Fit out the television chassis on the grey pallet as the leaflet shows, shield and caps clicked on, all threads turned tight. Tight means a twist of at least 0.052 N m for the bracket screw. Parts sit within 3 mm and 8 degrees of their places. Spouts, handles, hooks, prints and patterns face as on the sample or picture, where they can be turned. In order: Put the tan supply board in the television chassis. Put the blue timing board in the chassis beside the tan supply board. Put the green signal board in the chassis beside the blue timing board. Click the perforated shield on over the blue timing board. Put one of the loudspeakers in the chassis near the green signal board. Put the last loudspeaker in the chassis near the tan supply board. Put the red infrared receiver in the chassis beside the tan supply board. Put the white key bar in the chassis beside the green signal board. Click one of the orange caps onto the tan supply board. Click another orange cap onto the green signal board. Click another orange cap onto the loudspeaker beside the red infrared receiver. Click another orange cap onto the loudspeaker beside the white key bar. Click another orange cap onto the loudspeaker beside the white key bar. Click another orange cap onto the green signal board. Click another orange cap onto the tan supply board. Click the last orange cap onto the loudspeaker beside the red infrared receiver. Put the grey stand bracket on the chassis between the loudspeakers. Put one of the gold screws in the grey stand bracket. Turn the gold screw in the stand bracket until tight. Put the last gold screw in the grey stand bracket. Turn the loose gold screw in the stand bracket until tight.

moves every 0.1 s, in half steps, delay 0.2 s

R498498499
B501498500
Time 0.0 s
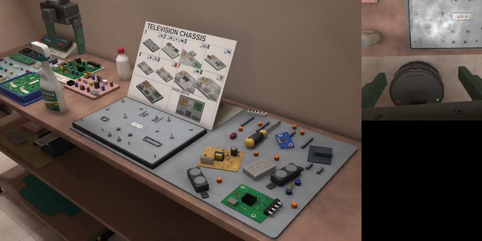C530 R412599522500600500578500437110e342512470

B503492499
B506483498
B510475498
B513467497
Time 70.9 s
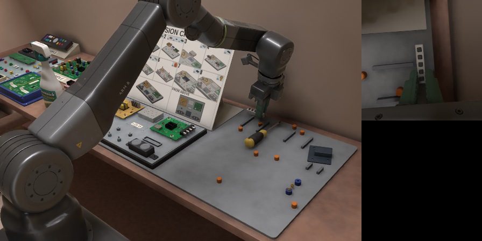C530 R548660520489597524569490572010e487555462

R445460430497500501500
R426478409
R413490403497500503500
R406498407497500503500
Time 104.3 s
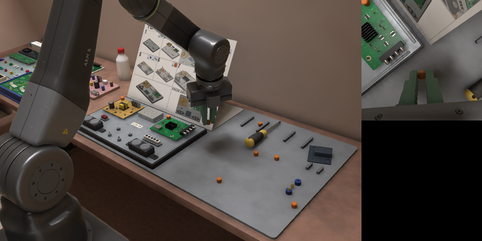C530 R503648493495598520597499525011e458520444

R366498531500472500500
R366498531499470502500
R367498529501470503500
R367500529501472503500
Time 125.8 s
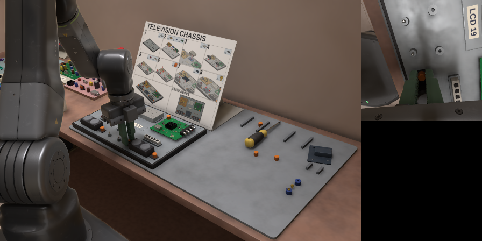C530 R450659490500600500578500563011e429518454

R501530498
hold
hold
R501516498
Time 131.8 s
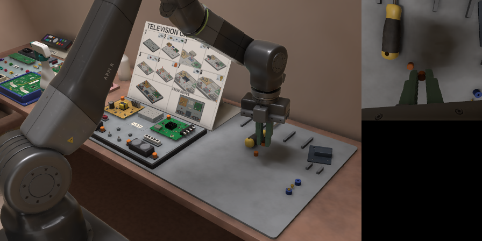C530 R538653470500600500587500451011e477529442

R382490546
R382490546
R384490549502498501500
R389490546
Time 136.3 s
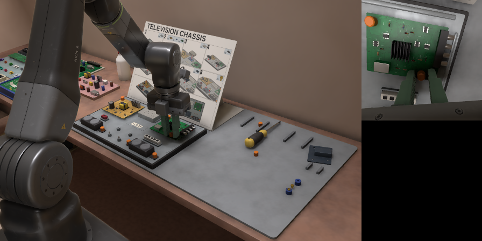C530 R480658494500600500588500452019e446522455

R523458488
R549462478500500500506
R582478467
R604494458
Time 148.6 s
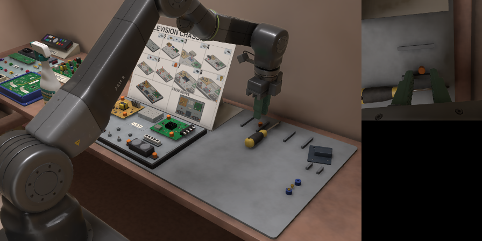C530 R546655509492599507569500572025e484549460

hold
hold
R498516499
R498532499
R498534499
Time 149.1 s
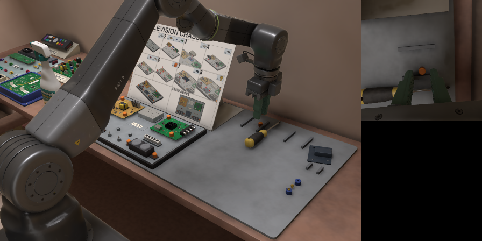C530 R545656509492599507569500572025e484549460

R500524500
R498512499
hold
hold
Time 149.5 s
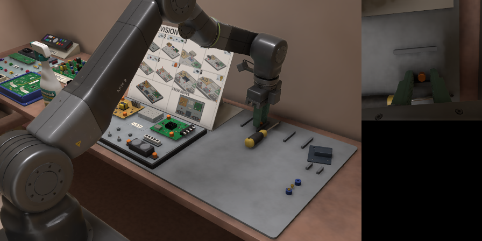C530 R545662509492599507569500572025e485553462

R500498500500500500475
hold
hold
hold
hold
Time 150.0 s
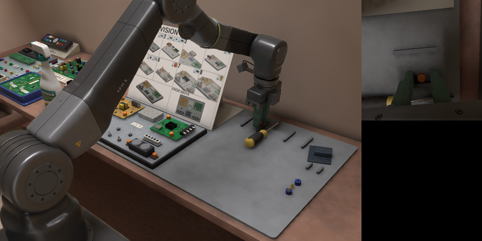C530 R545663510492599507569500572025e485553462

hold
hold
hold
R498480499
R499456497
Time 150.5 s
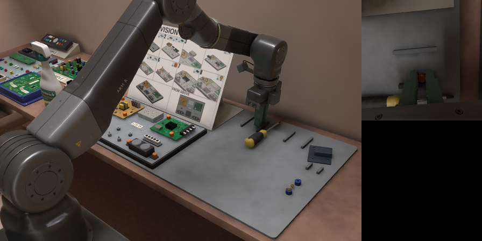C530 R545663510492599507569500572011e485553462

R494428492
R485410481
R463416452
R440434424
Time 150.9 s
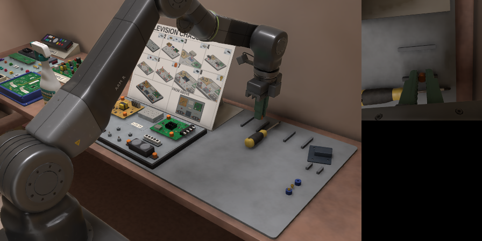C530 R545654509492599507569500572011e483548460

R420458414
R404480419
R385492453
R371494488
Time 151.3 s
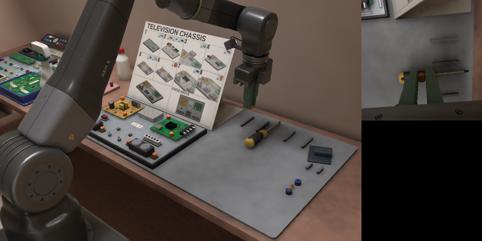C530 R533639495493599508569500572011e472530448

R369496521
R371498541
R373500550
R373500550
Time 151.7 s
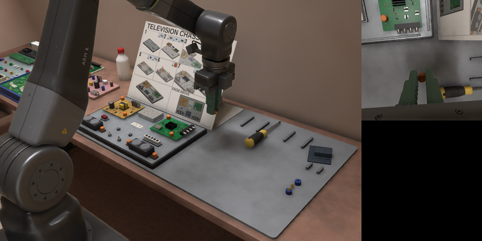C530 R506638491493599507569500572011e456518442

R373498548
R375498548
R375498548
R373498548
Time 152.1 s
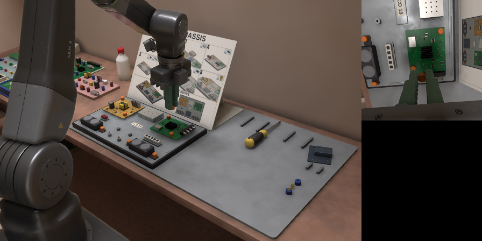C530 R478638502493600507569500572011e442515445

R373498548
R375498550
R375498550
R375500548
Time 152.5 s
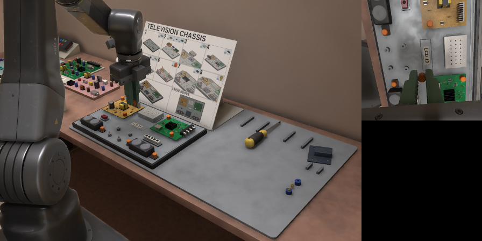C530 R450638512493600507569500572011e429514448

R377504549
R383514545
R411534535
R442550524
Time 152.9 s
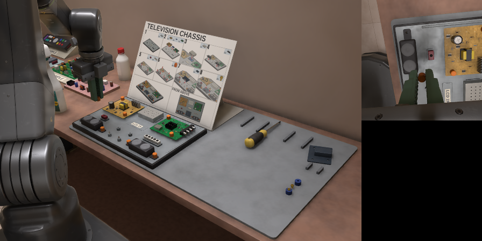C530 R423639523493600507569500572011e416517452

R473552512
R492540504
R501522498
hold
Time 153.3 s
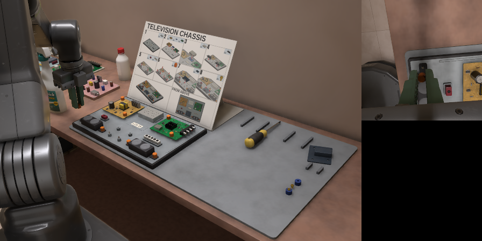C530 R408648529493599507569500572011e408523460

hold
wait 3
R503498499
hold
hold
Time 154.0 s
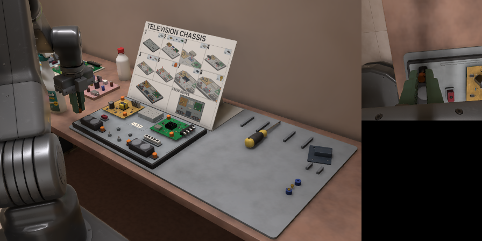C530 R408651529492599507569500572011e408525462

hold
R501508498
R503516499
R503518499
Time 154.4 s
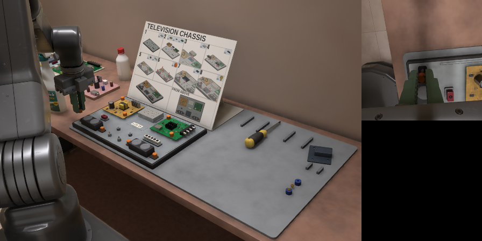C530 R409651529492599507569500572011e408525462

R501516498
R501514498
R501512498
R501510498
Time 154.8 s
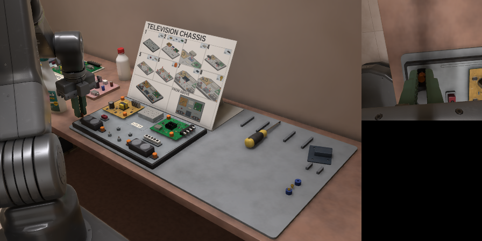C530 R409656529492599507569500572011e408527464

R501510498
R501518498
R501522498
R503526499
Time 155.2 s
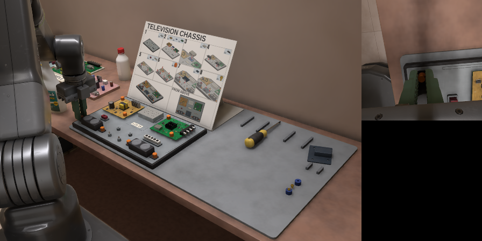C530 R409658529492599507569501572011e408528466

R503532499
R503534499
hold
R503536499
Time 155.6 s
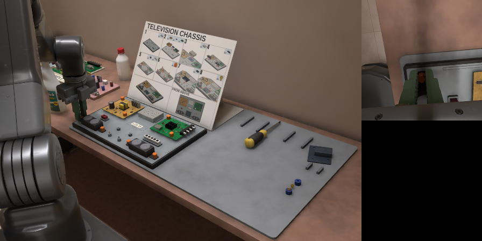C530 R409658529492599508569500572011e408528467

hold
hold
R503518499
R503502499498500499510
R503500499500500500507
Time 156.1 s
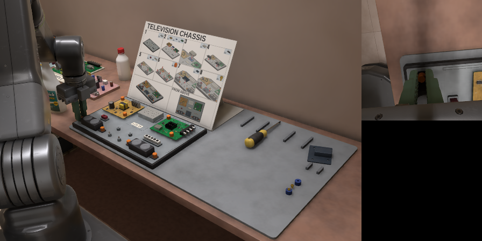C530 R409658529492599507569500572011e408529467

R503498499
hold
R501494498501500498500
R499478497
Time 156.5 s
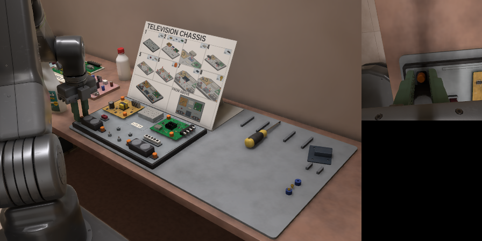C530 R409658529492599507569501572020e408528466

R503460497
R525450489
R550448480500498500515
R584464468500496500500
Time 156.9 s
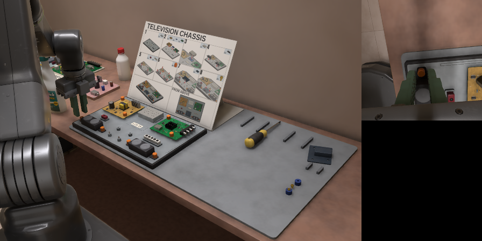C530 R410653529493599507569500572018e408526464

R610484457498494499500
R622496453498492499500
R624502453499490497500
R626504454499490497500
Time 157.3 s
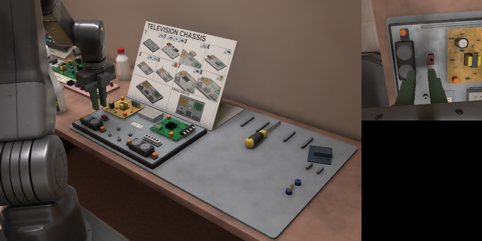C530 R430646521492600506567500575022e418520457

R626504454499492497500
R627502452497492495500
R625502452497490495500
R625504452499490497500
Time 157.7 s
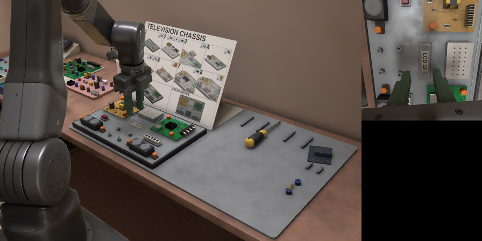C530 R458647511493600505561500579033e432519454

R625504452499492497500
R626502454499492497500
R626502454499492496500
R625504452499492496500
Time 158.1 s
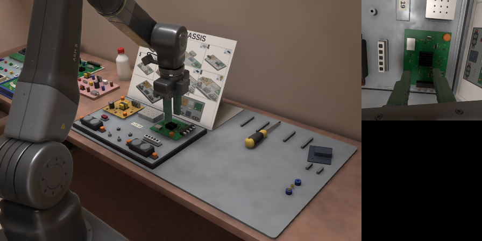C530 R485648501494600503555500583033e446520452

R624502454499490497500
R624502454497490497500
R626504454497492495500
R624504454499492496500
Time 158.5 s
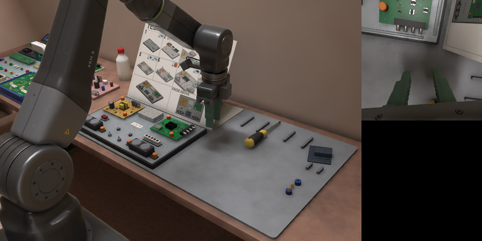C530 R513648491496600502549500587033e461524449

R624502454499492497500
R624502454499492497500
R623504455499492496500
R621502455499490496500
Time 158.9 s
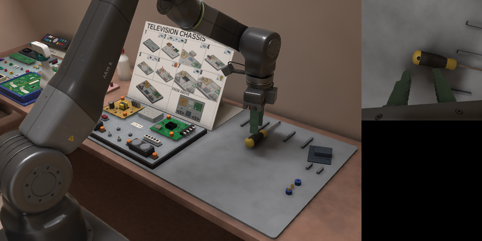C530 R541649481497600501544501590033e477532446

R620502454499490496500
R607506461499492497500
R588510469499494497500
R555516480
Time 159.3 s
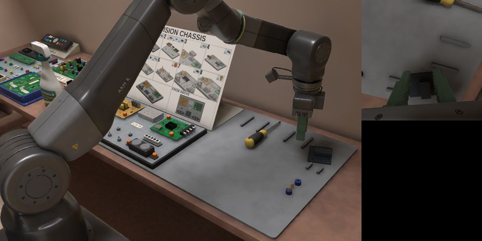C530 R565650472499600500538500593033e492543443

R525518489
R508512496
hold
hold
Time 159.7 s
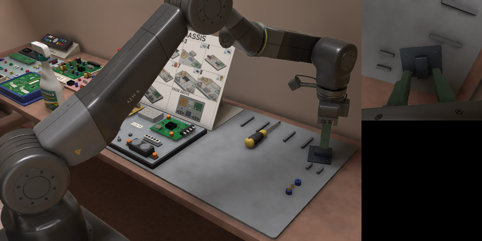C530 R579654467500600500535501594033e501552441

hold
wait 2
R495498503
hold
hold
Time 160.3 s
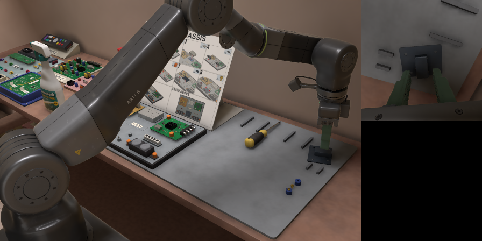C530 R579654467500600500535500594033e501553441

hold
R496508499
R496520499
R498528499
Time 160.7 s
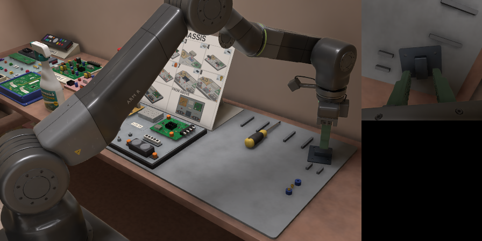C530 R579655467500600500535500594033e501553441

R498530499
R498522499
R498514499500500500483
R498506499
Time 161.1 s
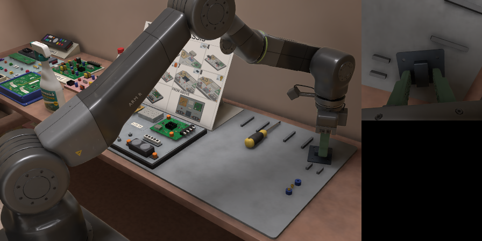C530 R579661467500600499535501594033e502555442

hold
hold
hold
hold
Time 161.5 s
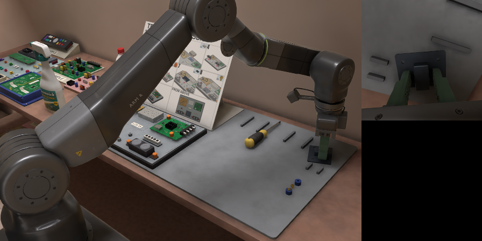C530 R579662467500600500535501594023e503556442

R498496499
R497480501500500500493
R491460501501502498504
R466452508501508498500
R434454517500516500500
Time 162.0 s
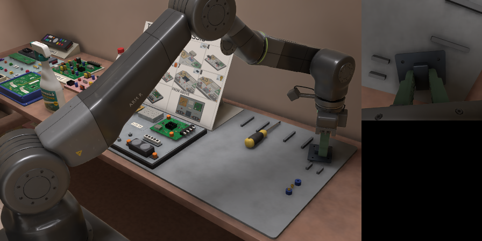C530 R579660467500600500536500593021e502556442

R401468527500532500500
R379482531500546500500
R368490531499554502500
R366494531499556502500
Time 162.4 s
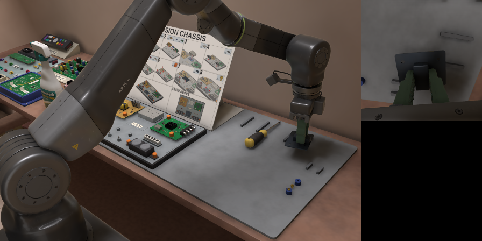C530 R562652471501600500552500585021e492543442

R368494533500556500500
R368494533500556500500
R368494531501558503500
R368494531501558503500
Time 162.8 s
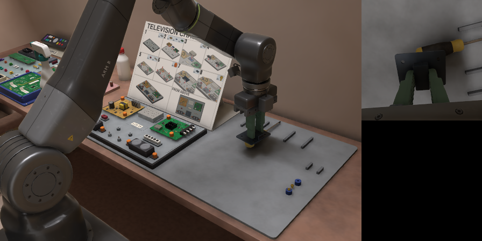C530 R533651479501600500583500556021e476530445

R368494533500558500500
R368496533500556500500
R370496532499556502500
R370494532501558503500
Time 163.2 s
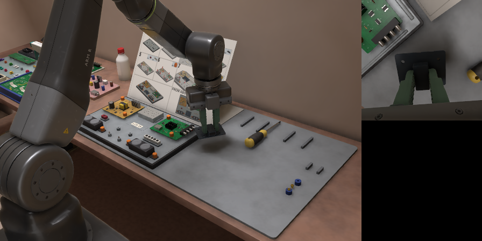C530 R503650486501600500599499515021e459522447

R370494534502558501500
R368494533500558500500
R370494534499558502500
R372496533501556503500
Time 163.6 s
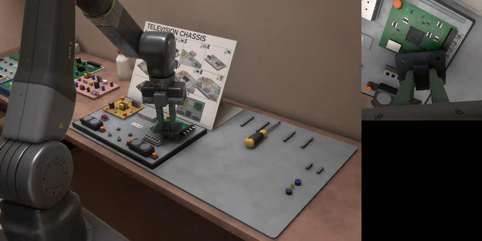C530 R475650493501600500596499472021e443517449

R384498528502548501500
R402500523502540501500
R434508517501526503500
R465514510
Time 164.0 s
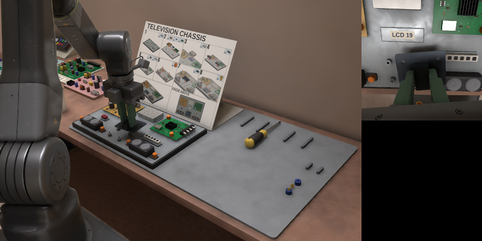C530 R448649500501600500578499437021e427516450

R487510506
R497502501500500500500
hold
hold
